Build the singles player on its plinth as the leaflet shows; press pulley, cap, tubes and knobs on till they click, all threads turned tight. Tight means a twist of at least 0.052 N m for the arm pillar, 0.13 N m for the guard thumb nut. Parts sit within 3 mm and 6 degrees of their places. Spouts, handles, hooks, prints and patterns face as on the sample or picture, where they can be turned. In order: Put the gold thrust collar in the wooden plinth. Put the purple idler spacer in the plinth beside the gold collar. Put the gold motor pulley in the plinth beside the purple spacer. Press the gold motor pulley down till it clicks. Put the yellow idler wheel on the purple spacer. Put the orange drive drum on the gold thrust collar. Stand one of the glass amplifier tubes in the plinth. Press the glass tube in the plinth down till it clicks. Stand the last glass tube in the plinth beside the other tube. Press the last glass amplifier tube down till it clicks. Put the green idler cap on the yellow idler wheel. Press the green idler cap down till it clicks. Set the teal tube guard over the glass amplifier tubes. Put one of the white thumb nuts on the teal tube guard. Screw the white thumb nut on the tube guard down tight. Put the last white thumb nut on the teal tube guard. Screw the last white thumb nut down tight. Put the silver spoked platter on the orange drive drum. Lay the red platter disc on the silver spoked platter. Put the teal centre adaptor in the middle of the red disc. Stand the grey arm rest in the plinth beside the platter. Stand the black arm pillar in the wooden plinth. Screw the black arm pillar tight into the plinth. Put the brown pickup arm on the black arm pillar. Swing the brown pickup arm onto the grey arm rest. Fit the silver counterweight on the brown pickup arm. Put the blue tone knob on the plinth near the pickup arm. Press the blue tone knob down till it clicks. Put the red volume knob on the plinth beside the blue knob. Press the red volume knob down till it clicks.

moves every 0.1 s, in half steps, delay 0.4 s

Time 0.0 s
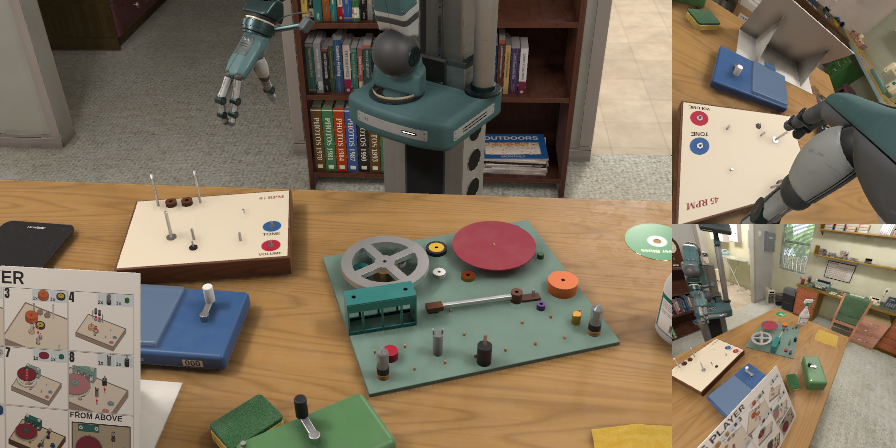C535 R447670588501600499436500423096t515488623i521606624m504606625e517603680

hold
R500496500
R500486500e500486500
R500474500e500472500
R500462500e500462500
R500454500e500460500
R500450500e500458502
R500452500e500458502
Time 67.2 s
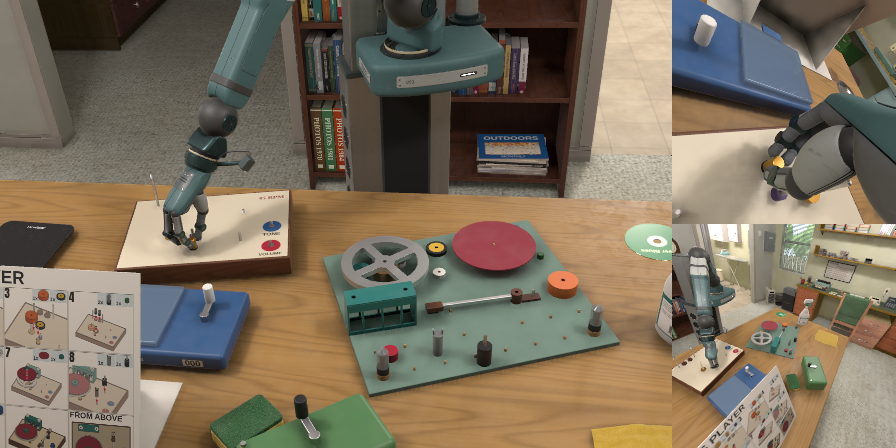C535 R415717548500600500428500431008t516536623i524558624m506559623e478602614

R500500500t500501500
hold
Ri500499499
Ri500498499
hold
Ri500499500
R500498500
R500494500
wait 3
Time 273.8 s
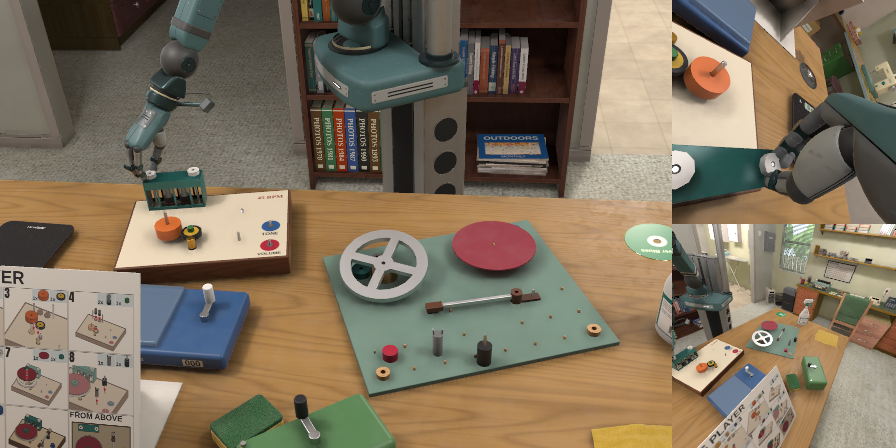C535 R389702588486598511436499423013t512531624i517560626m507556624e458583641

R501506506487524488500
R503506505488524490500t511533485m497485492
R504506507488524490500
R501506506486524491500
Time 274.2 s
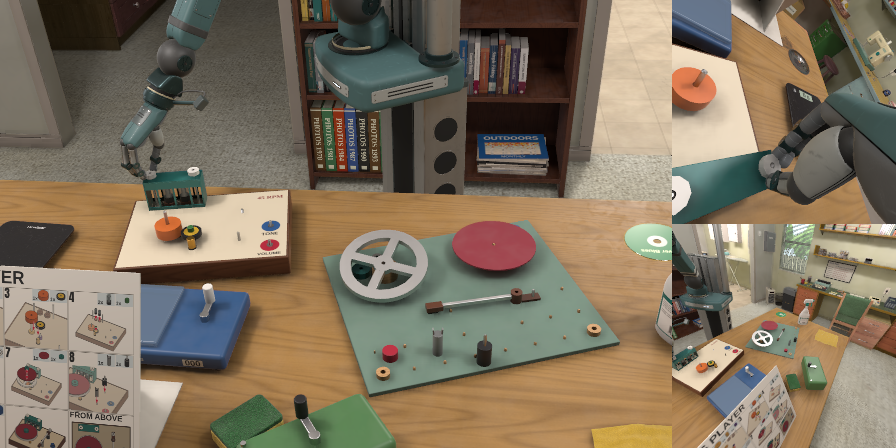C535 R389702588495600504425499434012t510531623i518559626m508556624e457583642

R501506506486524491500t511530487i503478491m503488494
R501510506484524493500
R503510504484522493500t510526489i500476491m502491496
R506510499487518495500
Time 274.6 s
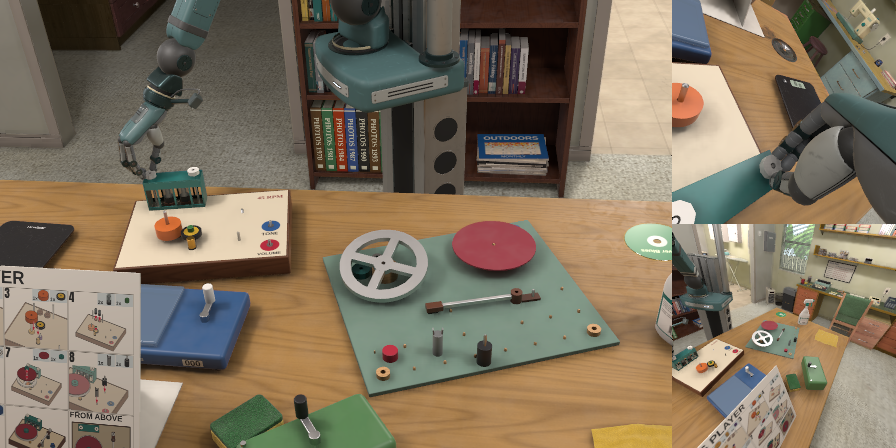C535 R389702588502600495415500448008t507534622i517560626m502553623e457583642

R507510494491514496500t508523491i493482493m499491496
R507510494495506497500
Rt509523490m499490495
Rt509524488i495483492m498489494
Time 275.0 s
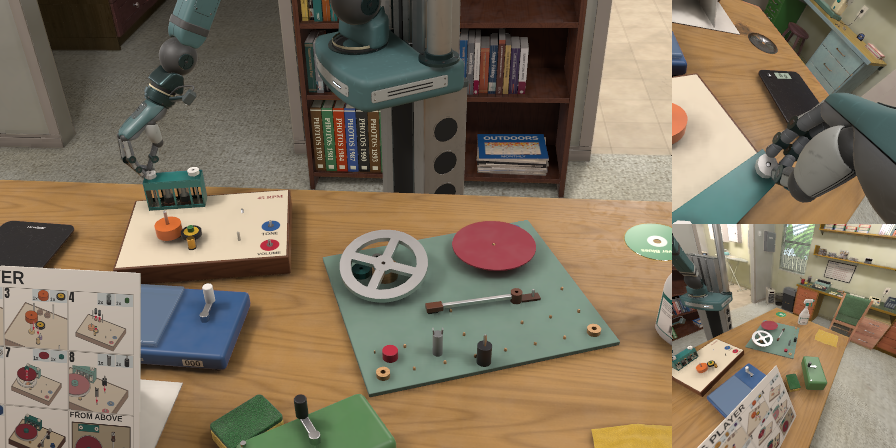C535 R388701590506598484407499463000t510539621i527556626m506550622e457582644

hold
Rt509526487i497482492m497489494
R505514497
R504508499t508523490i497485493m498490495
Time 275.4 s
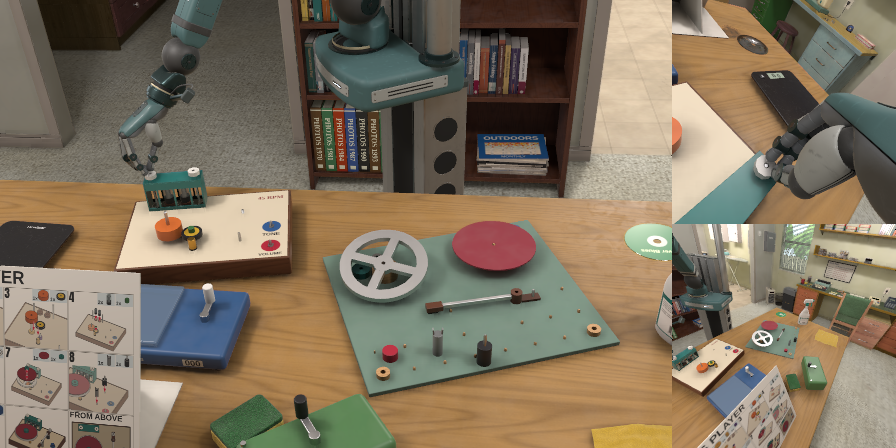C535 R388701589506597478405498469000t510540622i522553625m508550623e457582644

R503496504501502496500t508510496i501496497m501499498
R501478504t507492502i502512501m503512502
R498458502t505483503i501515500m504516502
R497454505m502515502
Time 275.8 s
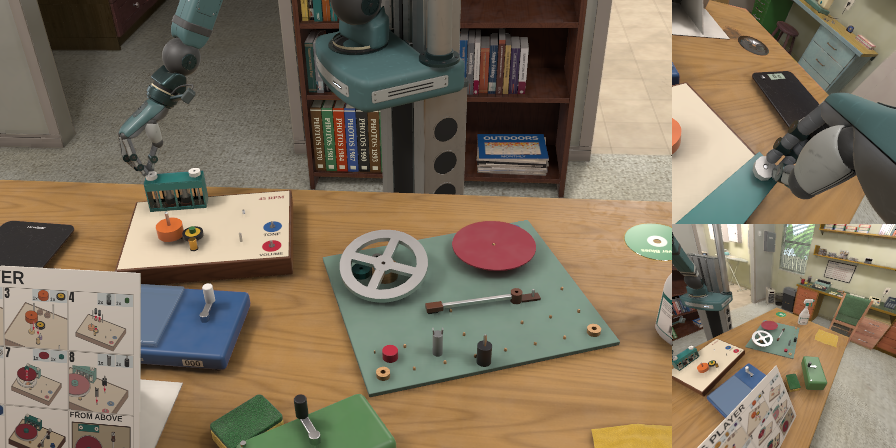C535 R389701589506597478405498468000t508541621i521552625m504550623e457582644

R495466505500500500500
R496478501
R500490500
hold
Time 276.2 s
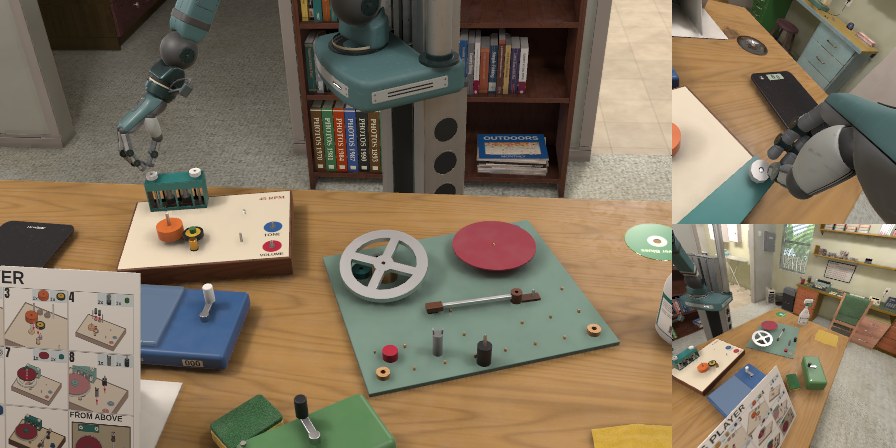C535 R389695589507597479405500469016t515532623i523564626m506562624e460579647

hold
hold
R500500498505494503500
R502502498509486506500
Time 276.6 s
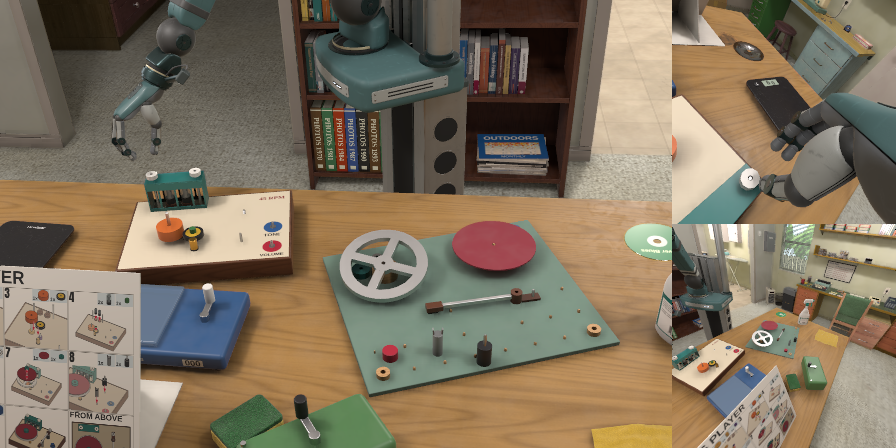C535 R388691590507598479405500470028t515525624i524568625m506568625e462577648

R503504495512480508500
R505504493516474511500
R507506493519470513500
R507506493517470513500
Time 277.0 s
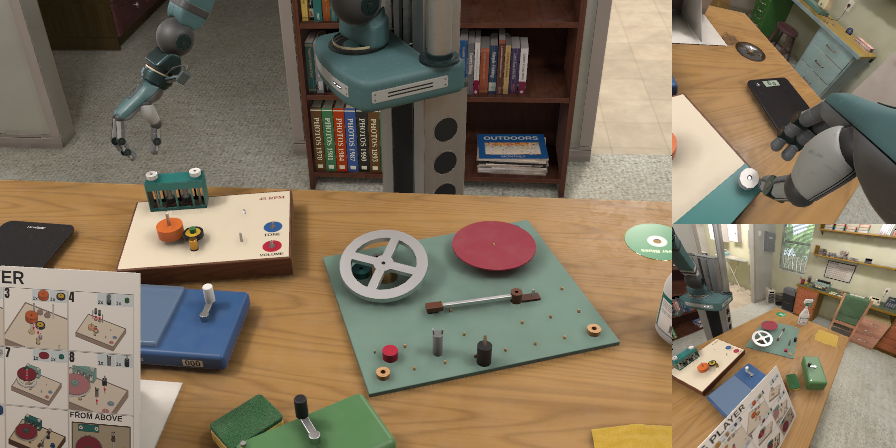C535 R388691590506598481406499466028t515525624i524568625m506568625e462577648

R507506493517470513500
R507506493519470513500
R507506493519470513500
R507508493517470513500
